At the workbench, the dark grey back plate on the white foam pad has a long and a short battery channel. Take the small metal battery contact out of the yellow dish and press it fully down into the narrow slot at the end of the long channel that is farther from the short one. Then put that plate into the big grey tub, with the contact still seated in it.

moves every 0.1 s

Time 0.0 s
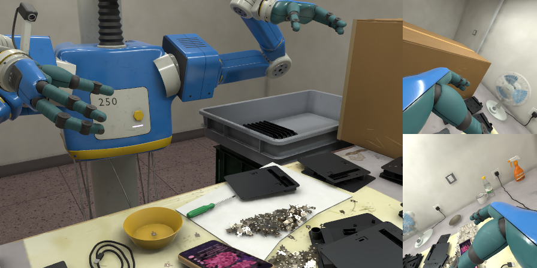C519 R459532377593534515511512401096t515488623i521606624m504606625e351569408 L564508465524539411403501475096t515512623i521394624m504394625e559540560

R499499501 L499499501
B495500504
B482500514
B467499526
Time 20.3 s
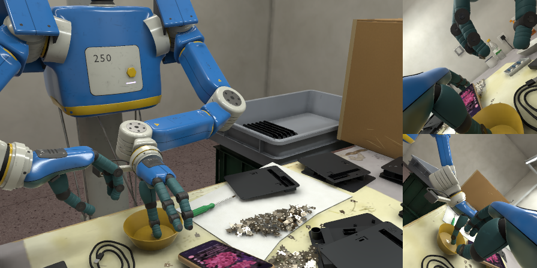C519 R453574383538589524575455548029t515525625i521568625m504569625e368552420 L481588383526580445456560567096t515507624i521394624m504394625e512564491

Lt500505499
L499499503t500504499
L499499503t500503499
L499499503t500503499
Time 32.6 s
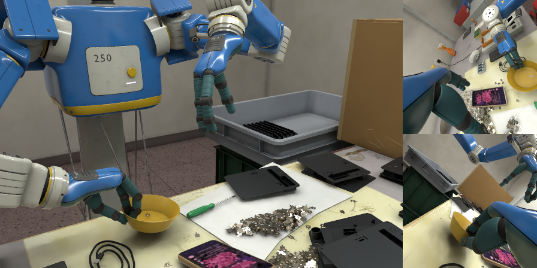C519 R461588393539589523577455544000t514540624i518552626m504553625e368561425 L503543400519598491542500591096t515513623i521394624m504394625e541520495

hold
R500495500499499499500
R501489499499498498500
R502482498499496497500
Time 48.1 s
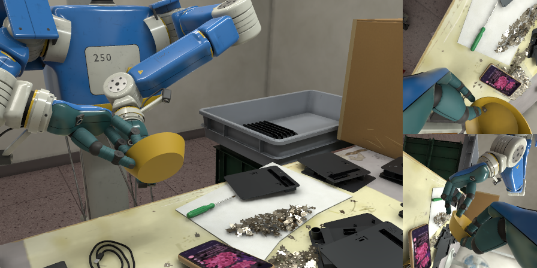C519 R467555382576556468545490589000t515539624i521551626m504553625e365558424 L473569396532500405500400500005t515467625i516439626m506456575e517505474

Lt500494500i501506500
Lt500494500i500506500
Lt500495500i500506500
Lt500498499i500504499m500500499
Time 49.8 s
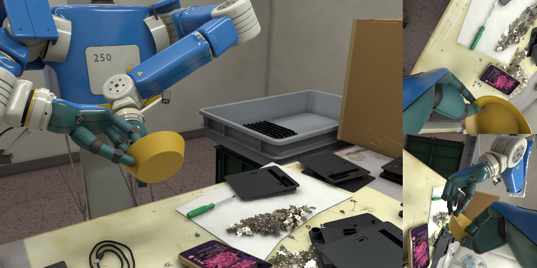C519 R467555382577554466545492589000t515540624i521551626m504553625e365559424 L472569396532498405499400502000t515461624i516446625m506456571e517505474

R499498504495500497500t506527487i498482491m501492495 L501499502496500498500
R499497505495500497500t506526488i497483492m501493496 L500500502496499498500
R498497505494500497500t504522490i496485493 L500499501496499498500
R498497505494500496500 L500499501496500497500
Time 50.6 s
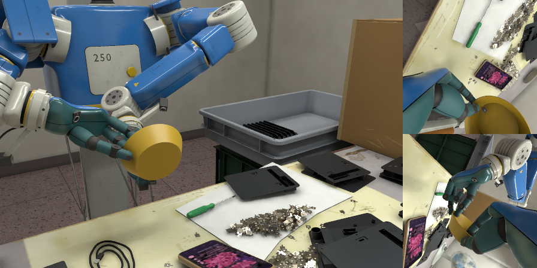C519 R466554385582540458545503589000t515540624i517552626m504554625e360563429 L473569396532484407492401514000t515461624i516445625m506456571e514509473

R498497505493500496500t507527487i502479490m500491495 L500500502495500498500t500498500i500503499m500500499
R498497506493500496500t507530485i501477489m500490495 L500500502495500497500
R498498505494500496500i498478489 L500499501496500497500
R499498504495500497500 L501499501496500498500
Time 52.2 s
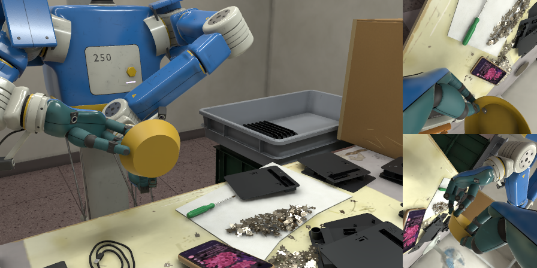C519 R464553387585525453545513588000t515540624i520551626m503553625e356568434 L473569396530472409486404525000t515461625i516446625m506456570e512512471

R499499501501500498500 L501498501501500498500
R499499501501500498500 L501498501501501497500
R499500501501500497500
R499500501501501497500 L500499502501500498500
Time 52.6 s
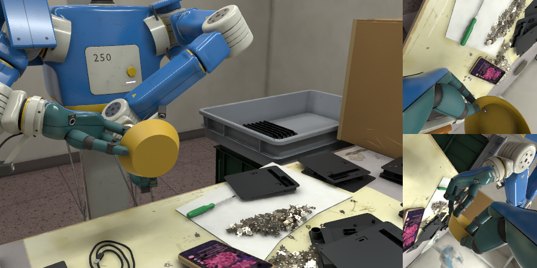C519 R464553387585522453546511588000t515540624i520551626m503553625e356569435 L473569396529472408483404524000t515461625i516446625m506456570e512511471

R499500501502501498500 L500499502501500498500e495495498
R499499501502500498500 L500498501501500498500e496497498
R499499501e503504503 L500498501501500498500e498498499
R500498501500500499500
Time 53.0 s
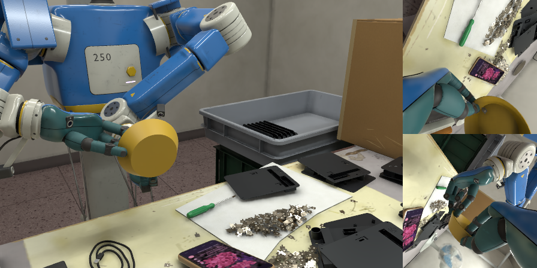C519 R463554387586521453546508588000t515540624i520551626m503553625e357570437 L473569396528472408480405523000t515461625i516446625m506456570e511510471

hold
Rt505530485
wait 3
R500499502
R500499502499500499500 L500499501499500500500
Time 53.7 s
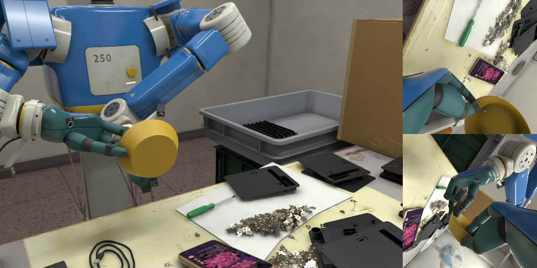C519 R463554387586521453547508588000t515540624i520551626m503553625e357571437 L473569396528472408480405522000t515461625i516446625m506456570e510510471

R500498503498500499500 L500499501498500499500t501497499i500501500
R500498503497500498500 L500499501498500499500
R499498503497500498500 L500499501498500499500
R499499503497500498500 L501499501498500499500i500502499
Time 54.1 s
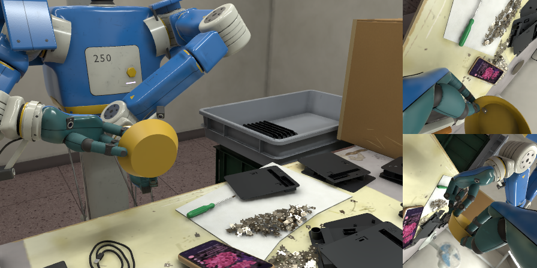C519 R463554387586518452547510588000t515540624i520551626m503553625e357572438 L473569396528470409479405525000t516461624i516445626m506456570e510511470

R499499503497500499500 L501499501498500499500
R499498503497500499500 L501499501498500499500
R499498503497500498500 L500499501497500499500t500498499
R500498503497500498500t504530485m502489494 L500499502497500499500
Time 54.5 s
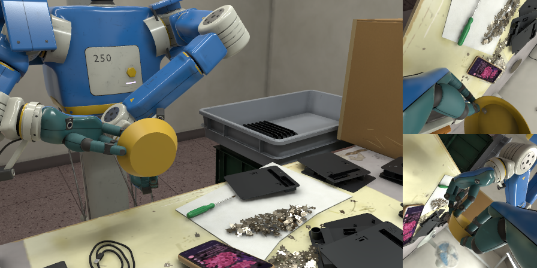C519 R463553388586515451547513587000t515540624i520551626m503553625e356573439 L473569396527467409478406527000t516461624i516446625m506456570e509512470

R500499503497500498500 L500499502498500499500
R500499503497500499500 L501499501498500499500
R499499503498500499500t503523490i499483493m500491495
Rt503521491i499485493m499492495 L500499501499500499500
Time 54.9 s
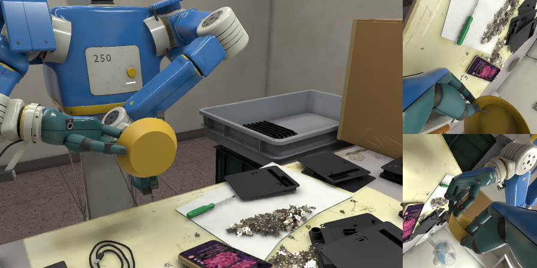C519 R462553388586511451547515587000t515540624i520552626m505553625e356574441 L473569396527464411477408530000t516461624i516445625m506456570e509513470

R500498502499500499500i499484493
hold
Rt503524489i498483492m501491495
Rt502522491i495486494m501492496
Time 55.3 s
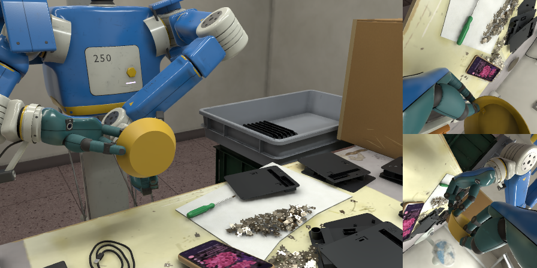C519 R462553389587510451548516587000t517539624i525551626m504553625e356575441 L473569396526464411476408530000t515461624i516445625m506456570e508513470

hold
hold
R500498501499500500500t505526488i501481491m500490494 L501498501499500500500
Rt506529486i502479490m500489494
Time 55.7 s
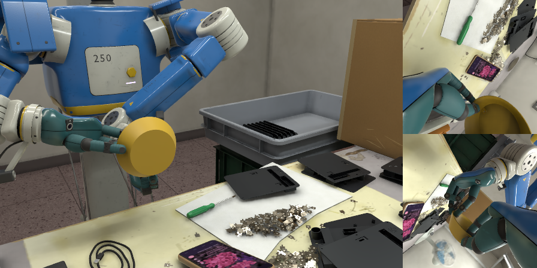C519 R462553389587510451547516587000t514540624i518551626m504553625e356575441 L473569396526463411476408531000t515461624i516446625m506456570e508513470

R500498502498500499500t506530485i501478489m501489494 L501499502499500499500
R500498503498500499500t504524489i499483492m501492495 L500499502498500499500
R499499503497500498500t504521491i499485493m501493496 L500500501498500499500
R499499503497500498500 L500499501498500499500
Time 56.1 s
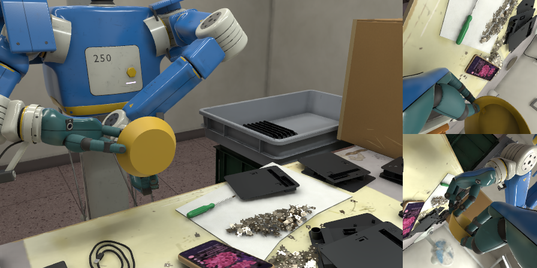C519 R462553389587507451548518586000t515540624i521551626m504553625e355575442 L473569396526461412475409533000t515461624i516446625m506456570e508513470

R499499503497500498500m501492496 L501499501498500499500
R499498503497500499500 L501499501498500499500
R500499503497500499500 L501499501498500499500
hold
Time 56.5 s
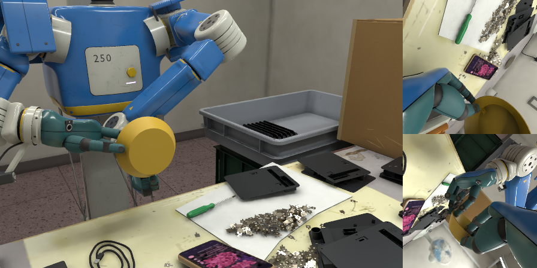C519 R462553390587503450548520585000t515540624i522551626m504554625e355576443 L473569396525459412474410535000t515461624i516446625m506456570e507514469

hold
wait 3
L500497501
hold
hold
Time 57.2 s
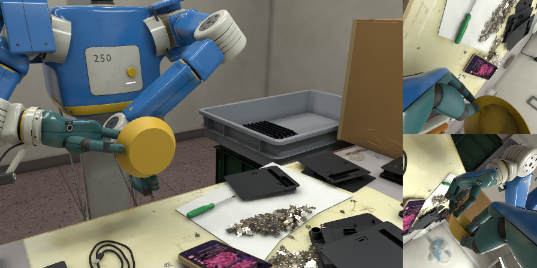C519 R462553390587503450548521585000t515540624i522551626m504553625e355577443 L473569396525458413474410535000t516461624i516445625m506456570e507514469

hold
R500498502499500499500 L501498501499500500500
R499499502498500499500 L501499501498500499500
R499499503498500499500 L500499501498500499500
R500499503498500499500 L500499502498500499500
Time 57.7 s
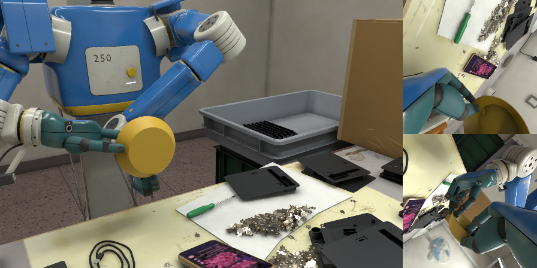C519 R462553390587501450548522585000t515540624i522551626m504553625e355577444 L473569396525457413473411537000t515461624i516445625m506456570e507515469

R500499503498500499500 L500499502498500499500
R500499502498500499500 L500499501498500499500
R500499502498500499500 L500499501498500499500
R500499502498500499500
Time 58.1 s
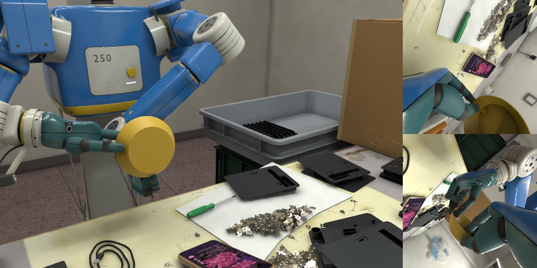C519 R461554390587498450549523584000t515540624i522551626m504553625e355578445 L473569396524454415472413539000t516461624i516445625m506456570e506516469

R500498502498500499500
R500498502 L501498501499500500500
hold
hold
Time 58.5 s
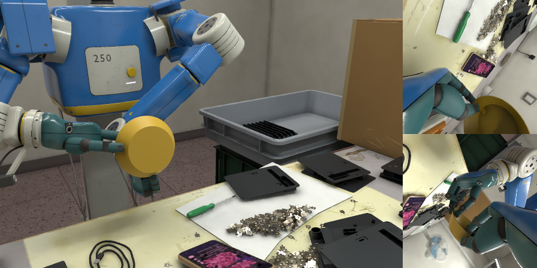C519 R461553391587496450549524584000t515540624i522551626m504553625e355578446 L473569396524453415471413540000t516461624i516445625m506456570e506516469

hold
R500499502499500499500 L500499501499500499500
R499499503497500499500 L500499501498500499500
R499499503496500499500 L500499501498500499500
R499499503496500498500 L501498501498500499500
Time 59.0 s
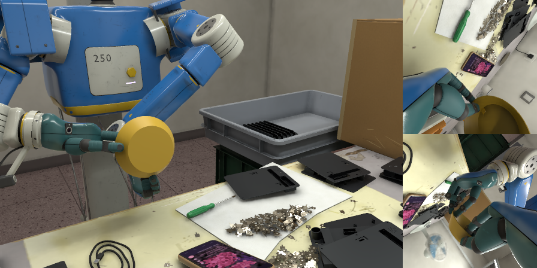C519 R461554391587494450549526583000t515540624i522551626m504553625e355579447 L473569396524451416471414542000t516461624i516445625m506456570e506517469

R500499503497500498500 L501499501498500499500
R500499503497500498500 L501499501497500499500
R500499503497500498500 L500499501497500499500
R499499503497500498500 L500499501498500499500
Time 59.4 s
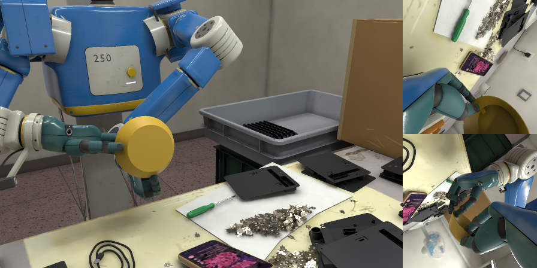C519 R461554392586489451550528582000t515540624i522551626m504553625e355580449 L473569396523448418469416545000t516461624i516445625m506456570e505518469

L500499501499500499500t499498500
R500498502499500500500
hold
hold
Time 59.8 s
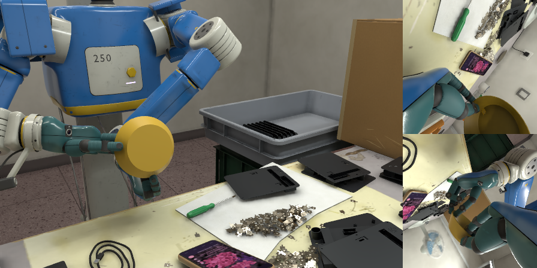C519 R461554392586488451550530581000t515540624i522551626m504553625e355581449 L473569396522447418469417546000t515461624i516445625m506456570e505518469

hold
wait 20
R500498501501500501500
R501498500502500501500 L500498502501500501500
R501498500503500501500 L500498502502500501500
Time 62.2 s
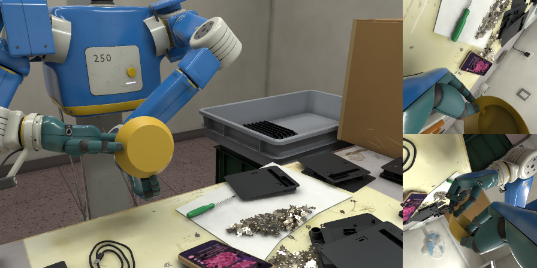C519 R461554392586490451550528582000t515540624i522551626m504553625e355580449 L473569396523448418469416545000t515461624i516445625m506456570e505518469

R501498500503500502500 L500498501503500501500
R501497500504500503500 L500498501503500502500
R502497499505500503500 L500497502503500502500
R502497498506500503500 L501497502504500502500
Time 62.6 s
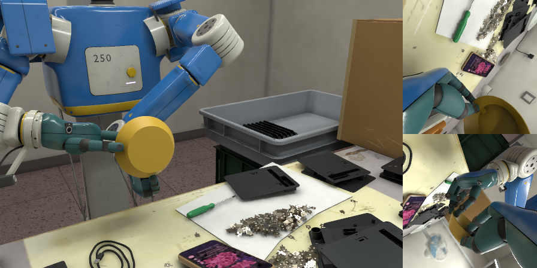C519 R461554391586496450549525583000t515540624i522551626m504553625e355579446 L473569396524452415471413541000t515461624i516445625m506456570e506517469

R502497498506500503500 L501497502505500503500
R502497498506500503500t505521491i498484493 L500497501505500503500
R502497498507500504500 L500498502505500503500
R502497497508500504500 L500497502505500503500
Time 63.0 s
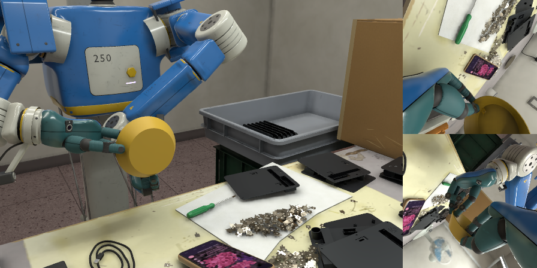C519 R462553389586505450548519585000t515540624i520552626m504553625e355576443 L473569396526460412475409534000t515461624i516445625m506456570e508514470

R503497497508500504500 L500497501505500503500
R503497498508500504500 L500497501505500503500
R502498498507500504500 L500498502505500503500
R502498497507499504500e506494491 L500497502506500503500
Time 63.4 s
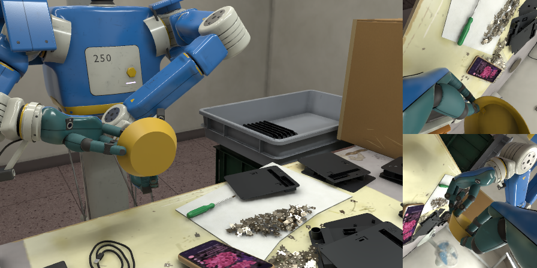C519 R463554388586515451547512587000t515540624i520552626m504553625e355573439 L473569396527467409478406527000t515461624i516445625m506456570e510512470

R503498497508499504500t505524489i500482492m500491496 L500497501506500503500
R503497497508500504500t504521491i500484493m500492496 L500497501505500503500
R503498498507500504500 L500498502505500503500
R502498498507500504500t505524489i501482492m501491495 L500498502505500502500
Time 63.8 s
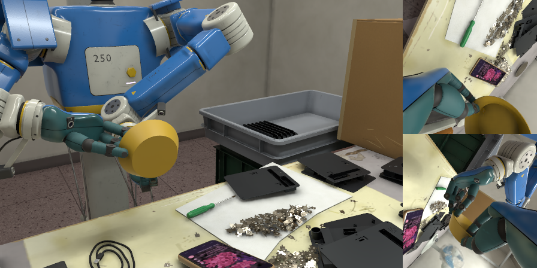C519 R464554386585525454546505588000t514540624i517551626m503553625e357570436 L473569396528476407482404520000t515461625i516445625m506456570e512510471

R502498498507500504500t506527487i502480490 L500497501505500502500t501497499
R502498498506500503500t507530485i501478489m502489494 L500497501504500502500
R502499498505500503500t506527487i500480491m501490495 L500498501503500502500
R501499499505500502500t504521491i499485493m501492496 L501498501503500502500
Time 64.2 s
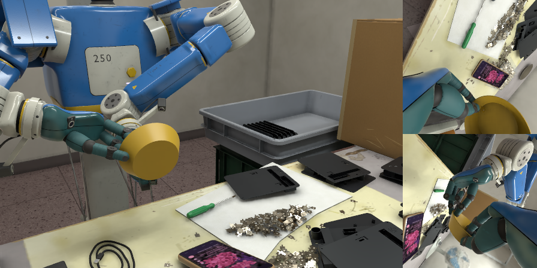C519 R464554385584532456546500589000t515540624i521551626m504553625e358568433 L473569396529482406484402514000t516460624i516445625m506456570e513508472

R501498499504500502500 L501498501503500502500
R501498500503500502500t504523490i499483492 L500498502502500502500
R501498500t505521491i501484493 L500498502502500501500
R501499501501500501500
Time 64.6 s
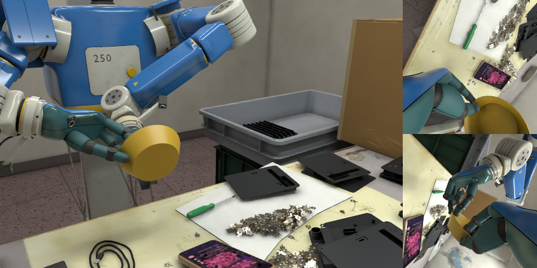C519 R465554384583536458546497589000t519539624i527550625m505553625e359566431 L473569396529486405486401511000t515460624i516445625m506456570e514507472

Rt502521491i495486494
Rt499527488i492486494
R500499502500500500500t501529486i493483492m500491495
Rt502522490i496485493m499493496
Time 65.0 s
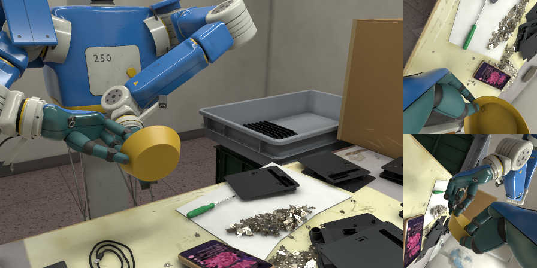C519 R465555384583536458546497589000t517540624i522551626m505553625e359566431 L473569396529486405486401510000t516460624i516445625m506456570e514507472

Rt502522491
Rm500493496 Lt500499500i500501500
Rt503523490i498484493 Lt500499500i500499500
Rt503522490i499485493 Lt500502500i500498500
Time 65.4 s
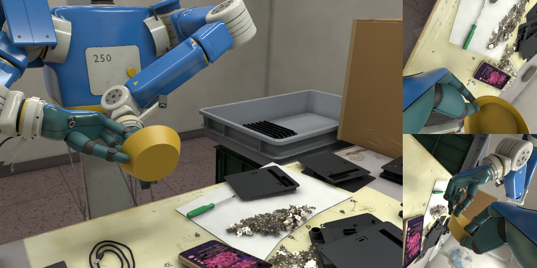C519 R465554384583536458546497589000t517539624i526550626m505553624e359566431 L473569396529486405486401510000t516460624i516444626m506456570e514507472

Lt500505500i500496500
R500498501t501525489 Lt500510500i499492499m500500501
Rt502529487i493486494m500492496 Li499492499m500500502
Rt502525490i493489495m500493496 Lt500506500i499494500m500500502
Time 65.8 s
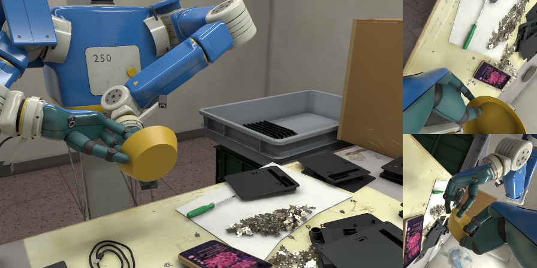C519 R465554384583536458546497589000t516540624i522551626m505553624e359566431 L473568396529486405486402511008t516469624i515436625m506456572e514507472

Rt502523490i495487494 Li500498500m500500502
Rt504521491i500483492 Li500501500m500500502
Ri501483493 Li500501500
hold
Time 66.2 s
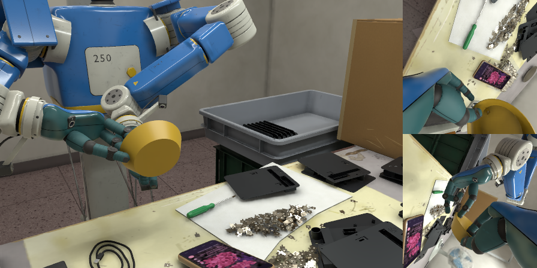C519 R465554384583536458546497589000t515540624i517552626m505552624e359566431 L473568396529486405486402511010t516471624i515435625m506456574e514507472

hold
hold
hold
L496498510
L493497519499500501500
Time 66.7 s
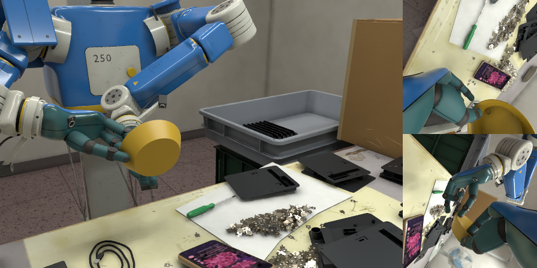C519 R465554384583536458546497589000t515540624i517552626m505552624e359566431 L472569397529486405486401510010t516471624i515435625m506456574e514507472

L496495523498498505500e505499503
L503493521496497509500e510499506
Rt503521491i503482492m500495498 L509492517493495513500
L513492514492494516500
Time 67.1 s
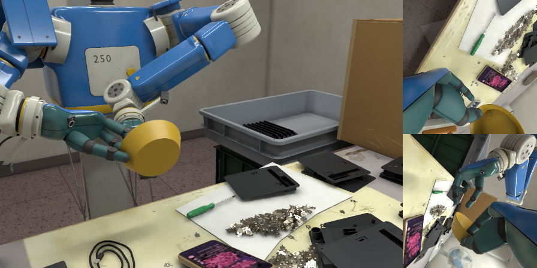C519 R464554384583536458546497589000t515540624i517552626m504552624e359566431 L473566405534485407497401515010t516471624i515435625m506456574e518507475

L516492513491494517500
L516491513491495516500
L515490513491495517500
R501498502 L515491513492494517500
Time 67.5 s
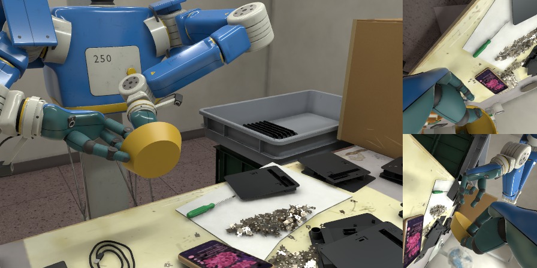C519 R465554384583536458546497589000t515540624i518552626m504553624e359566431 L479564410544484412516405525010t516471624i515435625m506456574e528509481

R505499505 L515491513492494517500
R511499508499499501500 L515491513492494516500
R515499511 L516490513491495516500
R517498512499499501500 L516490513491495516500
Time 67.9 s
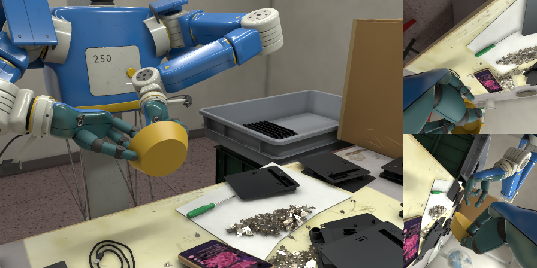C519 R468554386583537458546498589000t515540624i518552626m504553624e361566430 L486560415556487418538416539010t516471624i515435625m506456574e536513489

R517499512499499501500 L516491513491494517500
R517499512499499501500 L515491513491494517500e517507522
R517500512499498502500e514501498 L516491513491495517500e517505524
R518499513 L517492512491496517500
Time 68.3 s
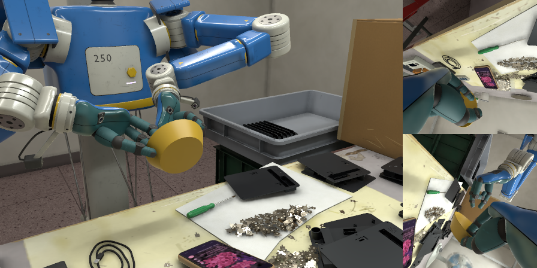C519 R475555391583538459544500590000t515540624i518552626m504553624e365566429 L493557420564493424553432551010t516471624i515435625m506456574e544515498

R518499513499499501500 L518494512492496517500
R518499513498499501500 L519495512491496517500
R518499513498498501500 L519495512491497517500
R517499512499498501500 L519496512491497517500
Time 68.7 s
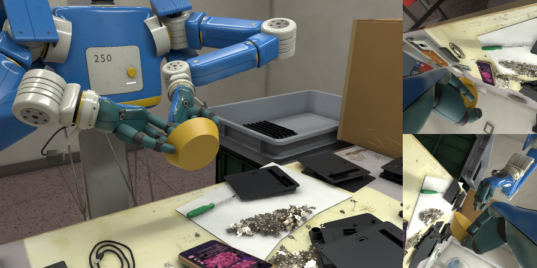C519 R483555395583538460542502591000t515540624i518552626m504553624e370566428 L501556425569501428564453561010t516471624i515435625m506456574e551519511

R517499512499499501500 L519496512491497517500
R517499513499499502500 L519496511491497517500
R517499513499498501500 L519495511491497516500e509501532
R517499512499498501500 L519495512490497516500
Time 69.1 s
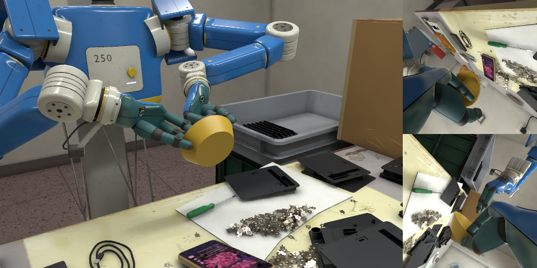C519 R490555400583540462540504591000t515540624i518552626m504553624e375565427 L509555429571510430570477568010t516471624i515435625m506456574e556521524

R517499512499499501500 L519495512490497517500
R517498512499499501500 L518496512491497517500
R517500512499499501500 L516496510492497514500
R517499512499498501500t502521491 L513497508494498511500
